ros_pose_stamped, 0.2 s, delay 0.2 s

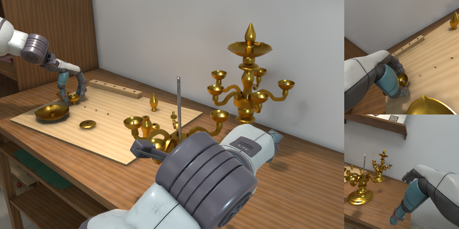R 603 -497 277, 29 43 -86, 88 23 41, 119, tips 21 -14 152, 30 130 154, 6 130 155. L 642 579 50, 4 1 -100, -90 -43 -4, 54, tips 22 -21 153, 34 -96 155, 9 -97 154. Base. Camera 236 -939 664, 44 79 -42, 86 -50 -3
right_pose: {position: {x: 0.6028, y: -0.4974, z: 0.2772}, orientation: {x: -0.559, y: -0.785, z: -0.268, w: 0.008}}
right_gripper: {position: 0.1190}
right_thumb: {thumb_x: 0.0213, thumb_y: -0.0136, thumb_z: 0.1519}
right_index: {index_x: 0.0299, index_y: 0.1296, index_z: 0.1536}
right_middle: {middle_x: 0.0057, middle_y: 0.1303, middle_z: 0.1545}
left_pose: {position: {x: 0.6421, y: 0.5789, z: 0.0504}, orientation: {x: -0.844, y: 0.536, z: -0.013, w: 0.015}}
left_gripper: {position: 0.0544}
left_thumb: {thumb_x: 0.0216, thumb_y: -0.0215, thumb_z: 0.1534}
left_index: {index_x: 0.0338, index_y: -0.0959, index_z: 0.1551}
left_middle: {middle_x: 0.0087, middle_y: -0.0966, middle_z: 0.1543}
base: {forward: 0.0000, left: 0.0000, turn_left: 0.000}

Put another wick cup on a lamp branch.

right_pose: {position: {x: 0.6026, y: -0.4975, z: 0.2773}, orientation: {x: -0.559, y: -0.785, z: -0.268, w: 0.008}}
right_thumb: {thumb_x: 0.0212, thumb_y: -0.0135, thumb_z: 0.1519}
right_index: {index_x: 0.0300, index_y: 0.1295, index_z: 0.1536}
right_middle: {middle_x: 0.0057, middle_y: 0.1302, middle_z: 0.1545}
left_pose: {position: {x: 0.6418, y: 0.5786, z: 0.0499}, orientation: {x: -0.844, y: 0.536, z: -0.013, w: 0.015}}
left_gripper: {position: 0.0477}
left_thumb: {thumb_x: 0.0217, thumb_y: -0.0255, thumb_z: 0.1530}
left_index: {index_x: 0.0338, index_y: -0.0893, index_z: 0.1545}
left_middle: {middle_x: 0.0086, middle_y: -0.0918, middle_z: 0.1548}
base: {forward: -0.0001, left: -0.0001, turn_left: 0.000}
